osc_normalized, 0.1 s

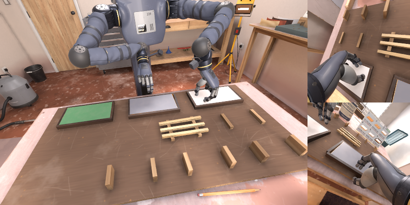R 407 -100 65, 21 -4 -98, 95 -22 21, 34, tips 15 22 124, 24 72 125, 7 71 126, -10 40 66, -21 39 59. L 598 95 75, -24 -18 -95, -76 -57 30, 31, tips 15 -24 124, 24 -70 126, 6 -70 125, -10 -40 66, -22 -39 60. Base. Camera 1025 -285 482, -74 24 -63, 36 93 -6

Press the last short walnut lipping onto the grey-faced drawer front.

[0.000, 0.000, 0.000, 0.000, 0.000, 0.000, 0.28, 0.000, 0.000, 0.000, 0.000, 0.000, 0.000, 0.000, 0.000, 0.000, 0.000, 0.000, 0.000, 0.000, 0.000, 0.000, -0.042, -0.057, 0.000, -0.016, 0.013, 0.112, 0.36, 0.000, 0.000, 0.000, 0.000, 0.000, 0.000, 0.000, 0.000, 0.000, 0.000, 0.000, 0.000, 0.000, 0.000, 0.000, 0.000, 0.000, 0.000]
